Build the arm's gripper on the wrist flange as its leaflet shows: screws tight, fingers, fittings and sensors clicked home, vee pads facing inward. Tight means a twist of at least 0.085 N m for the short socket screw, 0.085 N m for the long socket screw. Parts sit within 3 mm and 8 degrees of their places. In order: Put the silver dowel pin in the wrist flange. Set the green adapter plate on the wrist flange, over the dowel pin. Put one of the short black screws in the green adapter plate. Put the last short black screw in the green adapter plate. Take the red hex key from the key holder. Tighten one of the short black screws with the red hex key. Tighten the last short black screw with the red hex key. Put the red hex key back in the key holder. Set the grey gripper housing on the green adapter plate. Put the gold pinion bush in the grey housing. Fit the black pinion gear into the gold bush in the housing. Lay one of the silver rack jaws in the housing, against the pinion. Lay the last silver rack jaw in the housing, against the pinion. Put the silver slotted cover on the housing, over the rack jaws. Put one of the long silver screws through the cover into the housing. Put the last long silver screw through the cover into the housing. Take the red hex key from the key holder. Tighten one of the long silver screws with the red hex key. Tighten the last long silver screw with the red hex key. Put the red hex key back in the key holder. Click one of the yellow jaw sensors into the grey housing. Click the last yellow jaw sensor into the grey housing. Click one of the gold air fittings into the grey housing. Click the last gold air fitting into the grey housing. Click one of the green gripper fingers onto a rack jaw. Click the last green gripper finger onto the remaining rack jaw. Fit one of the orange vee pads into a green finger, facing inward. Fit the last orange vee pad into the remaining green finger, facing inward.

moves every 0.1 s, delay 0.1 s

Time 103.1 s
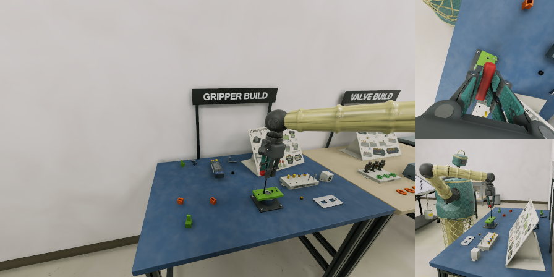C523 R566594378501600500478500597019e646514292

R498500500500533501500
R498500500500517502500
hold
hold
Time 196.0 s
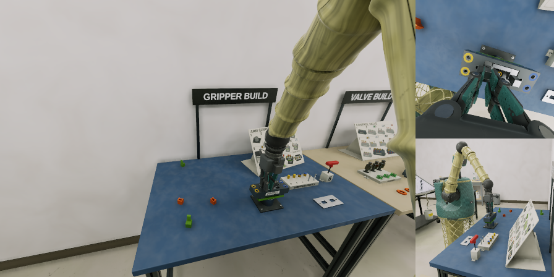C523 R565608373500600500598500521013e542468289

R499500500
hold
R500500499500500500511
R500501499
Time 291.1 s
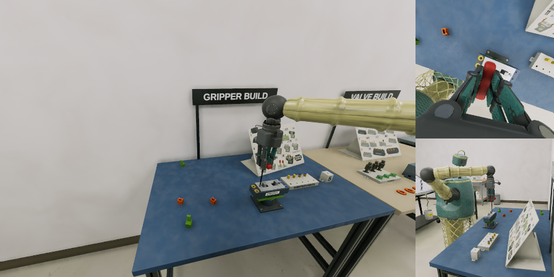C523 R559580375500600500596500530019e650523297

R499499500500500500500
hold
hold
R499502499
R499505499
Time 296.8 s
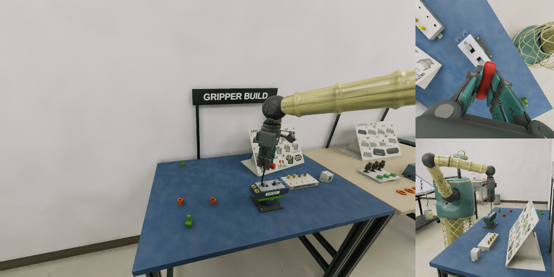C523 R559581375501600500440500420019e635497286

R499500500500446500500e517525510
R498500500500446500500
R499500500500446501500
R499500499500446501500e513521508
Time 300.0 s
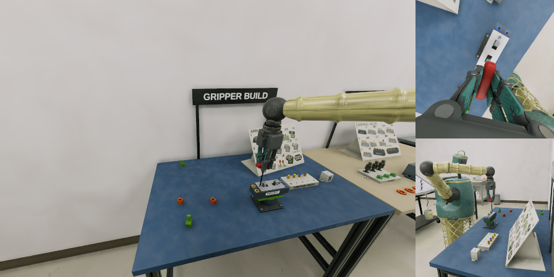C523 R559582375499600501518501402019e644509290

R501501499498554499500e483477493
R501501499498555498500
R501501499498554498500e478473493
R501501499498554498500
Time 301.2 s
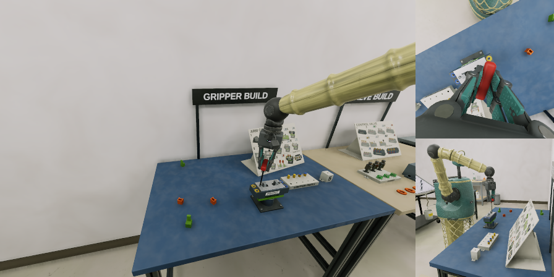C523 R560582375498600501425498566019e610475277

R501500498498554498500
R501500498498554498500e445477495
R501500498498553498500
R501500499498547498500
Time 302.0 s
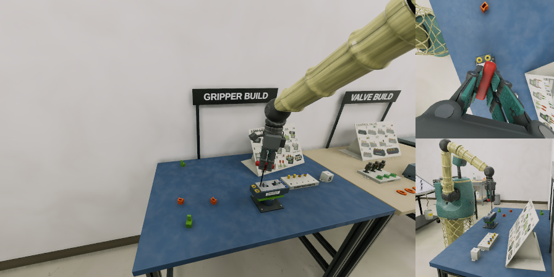C523 R560583375498600501533500594019e578463273

R501499499
R501499499
R501497499499497497500
R502494499499492498500
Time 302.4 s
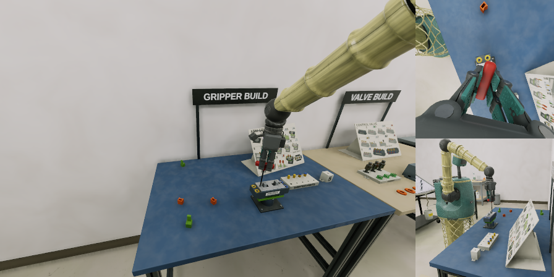C523 R560583375498600501533500594019e578463273

R502494499499483498500
R501496500500474498500e523506502
R498499501500461500500e540512504
R499500501499449501500
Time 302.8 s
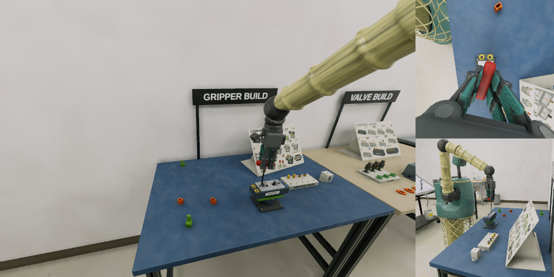C523 R560581375500600500501500600019e583464273

R500500500499445501500e555522509
R499500500500444500500
R499501501500444500500e549527510
R498500501500443501500
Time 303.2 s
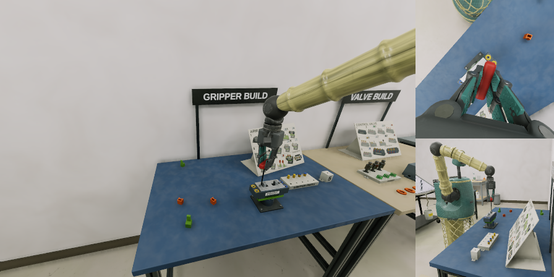C523 R560581375500600500419501558019e611476277

R499500501500444501500e543530512
R500500500500444501500
R499501499500443500500e534530512
R498501499500444500500
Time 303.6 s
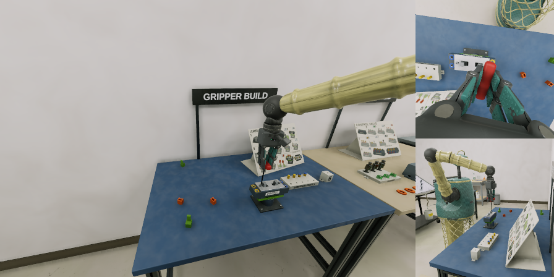C523 R560581375500600500403500475019e628489282

R498500500500443501500e527529513
R498500500500443501500
R499500500500444500500e521527512
R499500500500445500500
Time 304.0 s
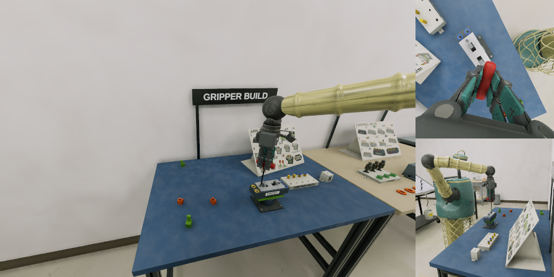C523 R559581375500600500447500415019e636499286

R499500500500446500500
R499500499500446501500e514523509
R498500499499446501500
R499501500500446500500e511521510
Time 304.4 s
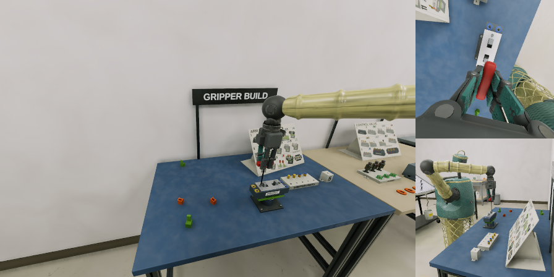C523 R559581375500600500538500407019e644511292

R499500500500447500500
R499500500500447501500
R499499500500448501500e508518507
R499500500500449500500
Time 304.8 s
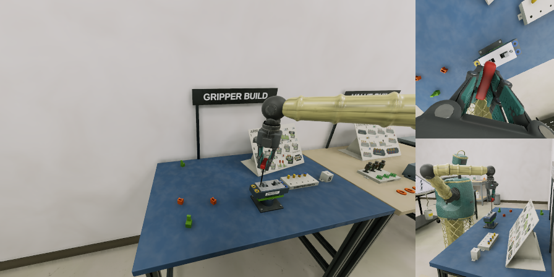C523 R559581375500600500589500455019e647517294

R499500499500452500500
R499500499500458501500e506514505
R500500500500468501500
R500500500500483500500
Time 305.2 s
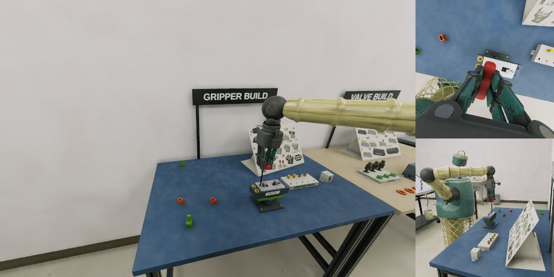C523 R559581375500600500597500526019e651525297

hold
hold
R499499500
hold
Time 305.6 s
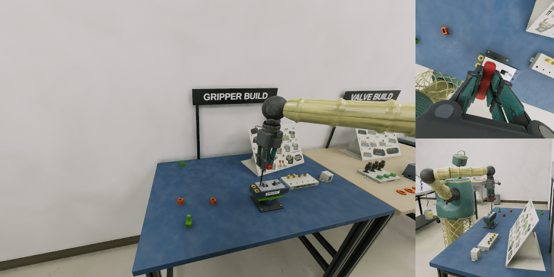C523 R559581375500600500595500530019e651525297

R500501500
R499503500
R499503500
R500503499500502500500
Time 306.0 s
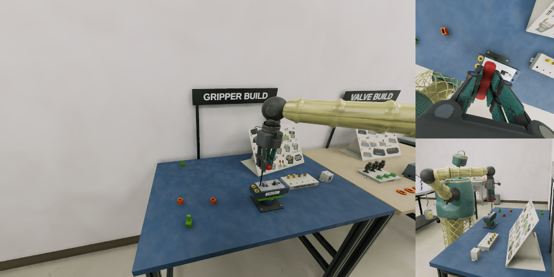C523 R559582375500600501595500530019e651525297

R500502499499510500500
R500501500499521500500
R500501500499535499500e496492498
R499501499499546499500
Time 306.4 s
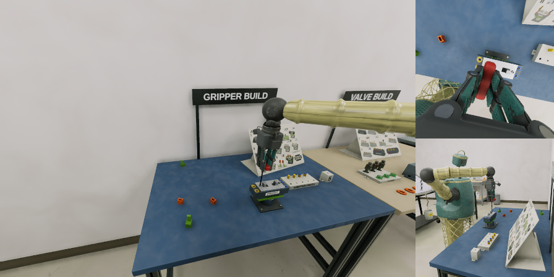C523 R559582375499600501600501507019e651524297

R500501499499551499500
R500501499499552499500e493485495
R500501499499553499500
R500501499499553499500e490482495
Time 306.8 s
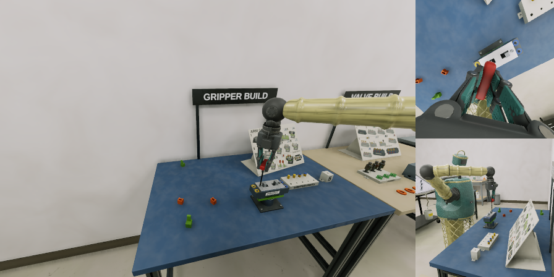C523 R559582375499600501569501428019e647516293

R500501499499554499500
R501501500498555499500e487479494
R501501500498555499500
R501501499498554498500e484477493
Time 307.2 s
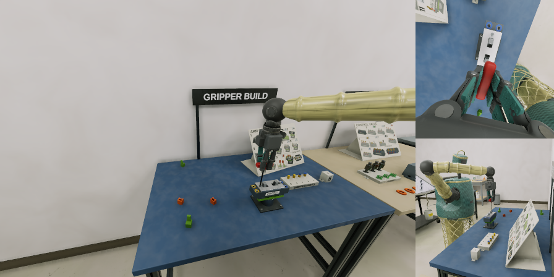C523 R559583376499600501504501400019e644510291

R500501498499554498500
R501501499498554498500e479474492
R501501499498555498500
R501500499498555498500e475473492
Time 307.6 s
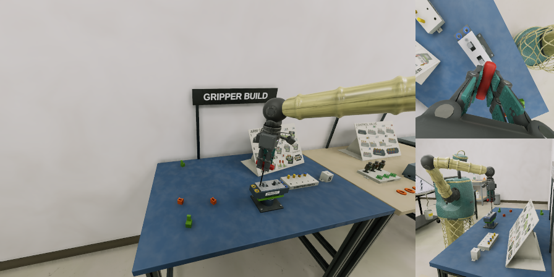C523 R559582375498600501422499437019e635497285

R501500498498554498500
R501500499498554498500
R501500499498554498500e465470492
R501500498498554498500
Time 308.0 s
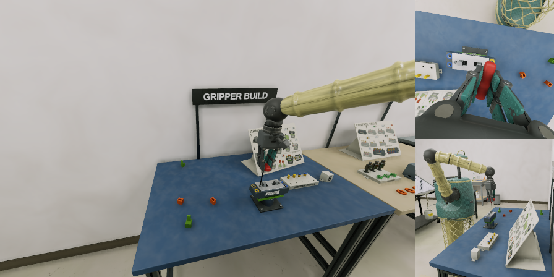C523 R560583375499600501401498515019e623485281

R501500498498554499500e459471491
R501500498498554498500e455472492
R500500499498555498500
R500500499498551498500e450475494
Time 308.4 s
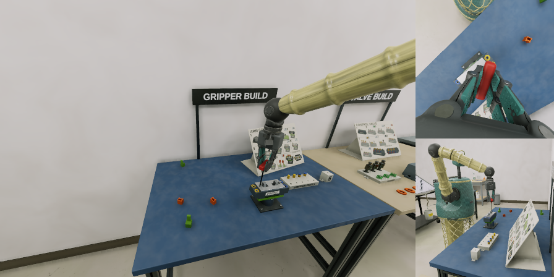C523 R560583375498600501444498583019e606473276

R501499499498538498500
R501499499499524498500
R501499499499512498500
hold
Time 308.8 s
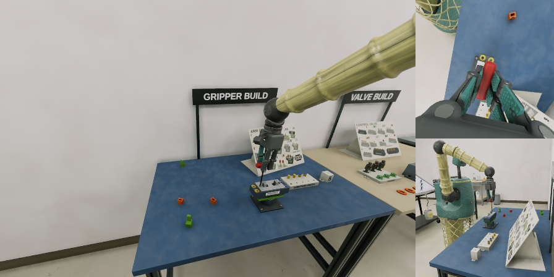C523 R560583375498600501480499598019e596469275

hold
R501499499499497499500
R501499499499494498500
hold
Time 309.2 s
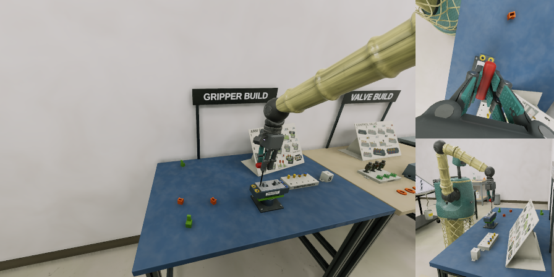C523 R560583375498600500477499597019e595469275

R501499499499498498500
hold
hold
R505486500e502499495
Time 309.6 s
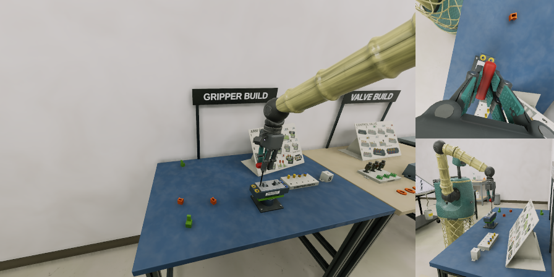C523 R560583375498600500475499597019e596469275

R512473503e506499491
R529474510e512502494
R545483518500500500500e521508500
R556494523e525513505
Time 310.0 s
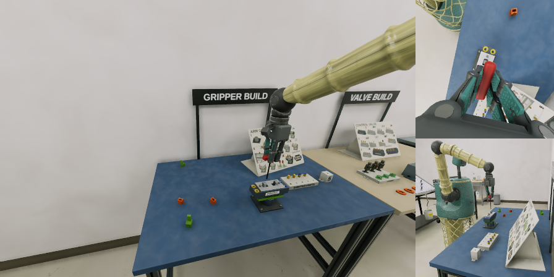C523 R572573380499600500475500597019e602470273

R559502523e525515510
R557505523500501499500e525516512
R557507523e523517513
R558509522e522518513
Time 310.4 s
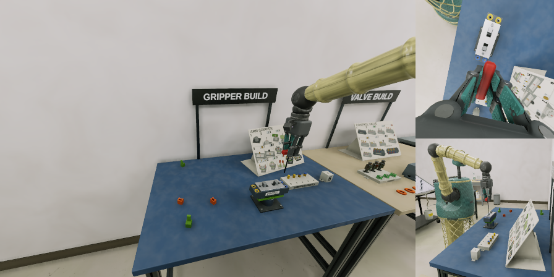C523 R594574389499600499476501597019e611476276

R559509522e522519514
R558508522501501499500e521520515
R558508523e520521516
R558509522e518522518
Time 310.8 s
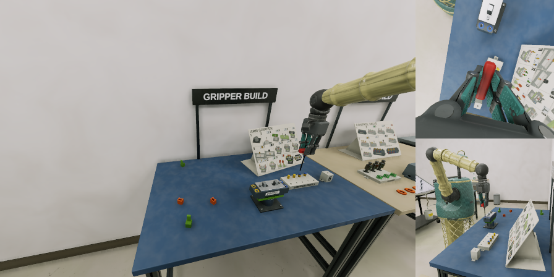C523 R620577398499600499477500597019e621485283

R557508523e517524520
R557508523e516526521
R557509523501501499500e515527523
R557510522e514529525
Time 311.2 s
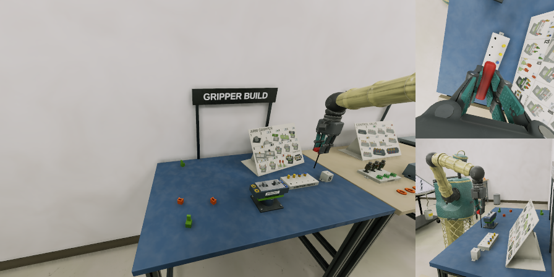C523 R649582410499600499478500598019e631499294

R556512522e512532527
R552517521e510533528
R547521519e509534527
R532522513e507526519
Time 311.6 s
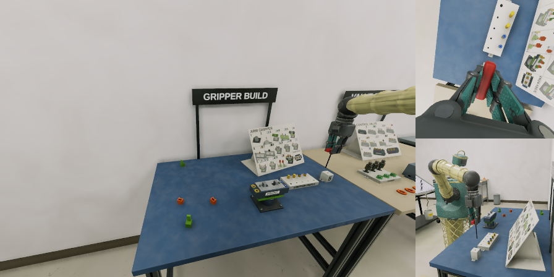C523 R672589419499600499479500598019e635514306

R516522507e505517511
R505515502e503508506
R499508501e502504502
hold
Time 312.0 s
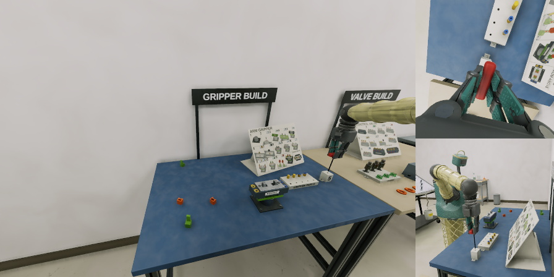C523 R677596421500600500479500598019e636519309

hold
R499499500
hold
hold
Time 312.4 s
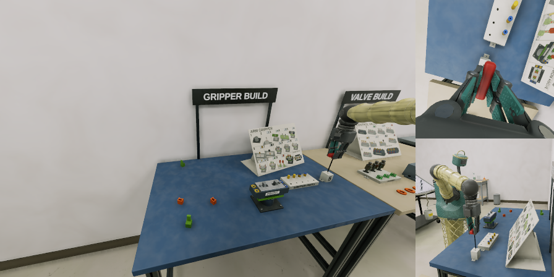C523 R677597421500600500479500598019e637519309

hold
hold
hold
hold
R500500499500501500500
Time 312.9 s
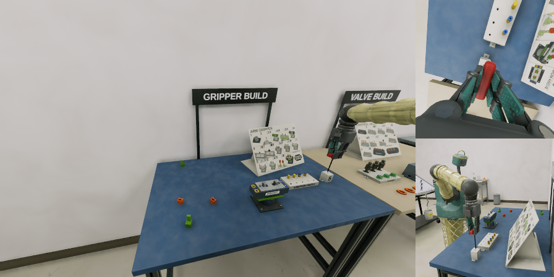C523 R677596421500600500478500598019e637519309

R500501498
R499501498
R499501499
R499501499
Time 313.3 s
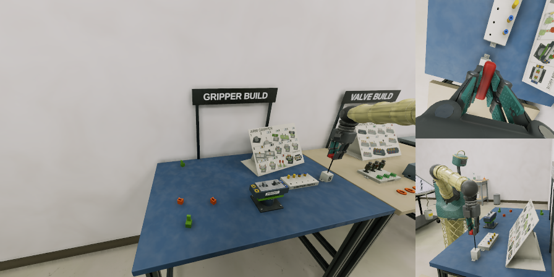C523 R677597420500600500479500598019e637519309

R500503499
R500503499
R499503499
R499501500
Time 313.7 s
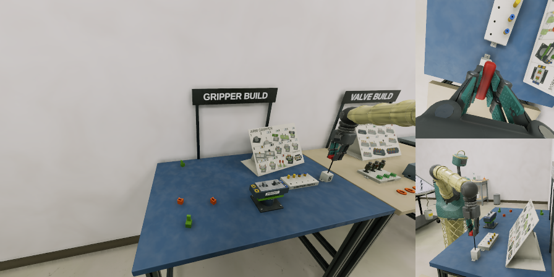C523 R677599420500600500479500598019e637519309

R499500500
hold
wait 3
R498498500
R497498500
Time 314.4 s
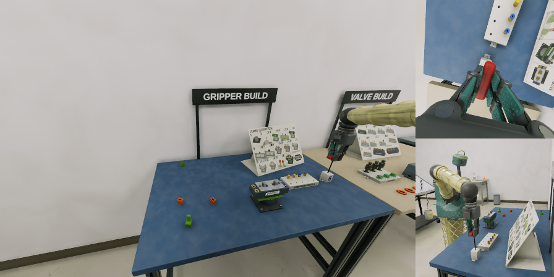C523 R677599420500600500479500598019e637519309

hold
R498498500500500500500
hold
hold
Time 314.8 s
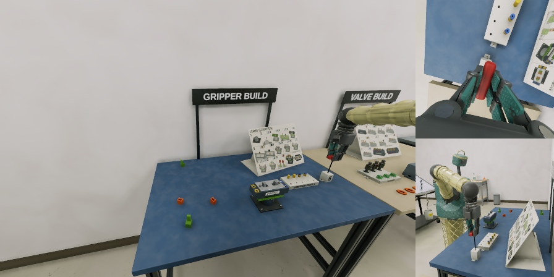C523 R677599420501600500479500598019e637519309

R499508500
R499517500
R499521500
R499518500
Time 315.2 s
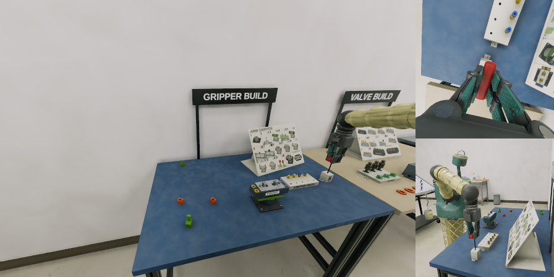C523 R677605420500600500479501598019e637521310

R499511500
R498505500
hold
hold
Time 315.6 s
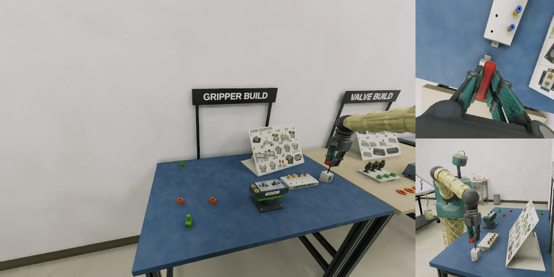C523 R677609420501600500479500598019e638522311

hold
R499499500500500501515
hold
hold
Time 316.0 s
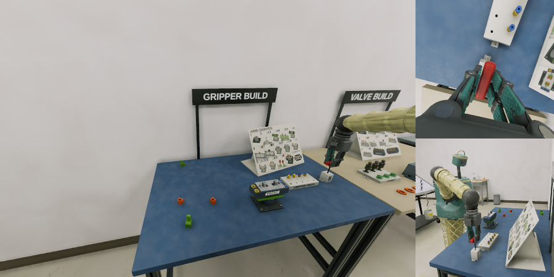C523 R677609420500600499479501598034e638522311

R500499498
hold
hold
hold
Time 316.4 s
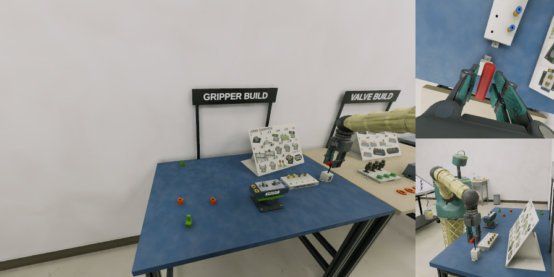C523 R677609420500600500479500598034e638522311

hold
hold
hold
hold
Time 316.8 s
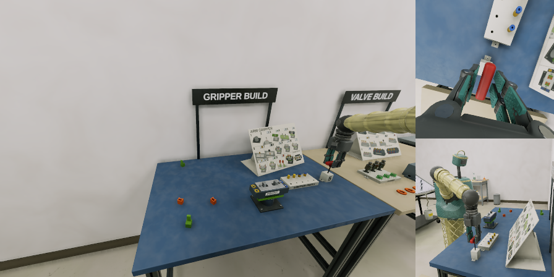C523 R677609420500600500479500598034e638522311

R499499500
hold
hold
R498497500
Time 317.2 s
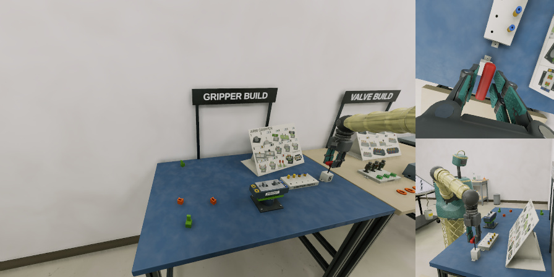C523 R677609420500600500479500598034e638522311

R498486500
R496474500500498500493e499493495
R481469499500489500500
R464472499500478500500
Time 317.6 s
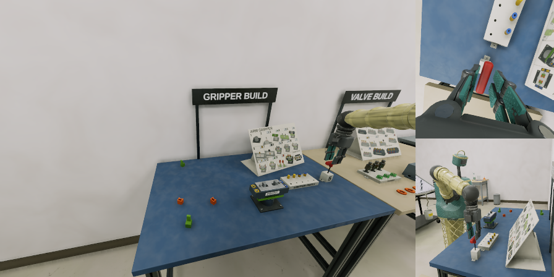C523 R673600420499600500472500596027e637518308

R448482499500468500500
R438492498500462500500e497485488
R436500497500460500500e499490491
R438505498499460501500e498494496
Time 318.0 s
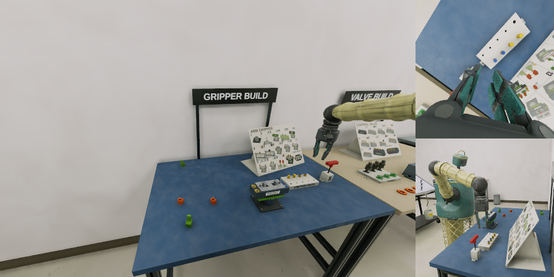C523 R652595420501600500432500573027e636512304

R438513498499460501500e498498501
R440521499500463501500e499502504
R450533499500470501500e500508509
R463542499500477501500e501513513
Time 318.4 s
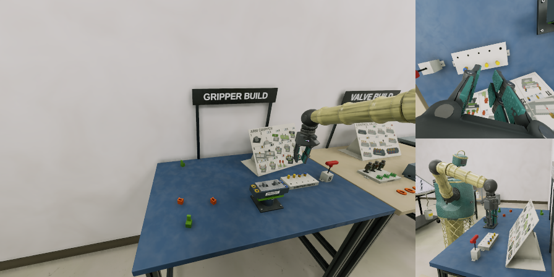C523 R623605419501600500402501519027e634511306

R479541499500486501500e502514512
R492531500500495501500e502512509
R498519499e503509505
R499510499
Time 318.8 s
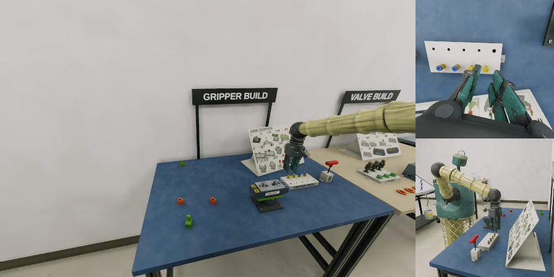C523 R617618419500600499400500506027e634515309

R500504500
R500501500500500500500
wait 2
R500499499
hold
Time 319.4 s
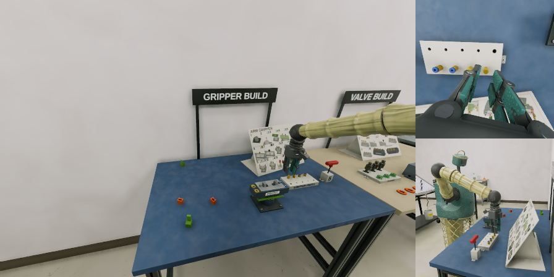C523 R618620419500600499400500506027e635516310

hold
hold
hold
R500509500
R500518500
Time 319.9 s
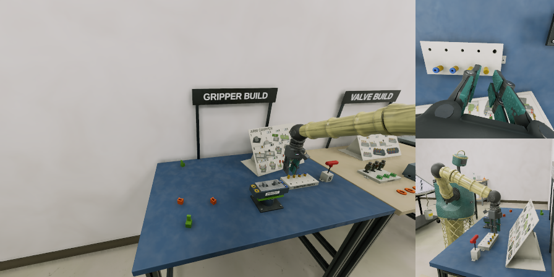C523 R618620419500600500400500506027e635516310

R499517500
R499509500
R499503499
hold
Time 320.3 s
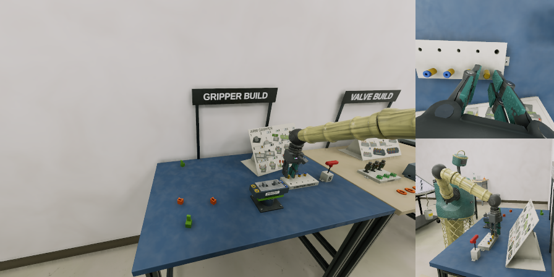C523 R618627419500600499400500506027e634518312

R499499500
R499499500500500500473
hold
hold
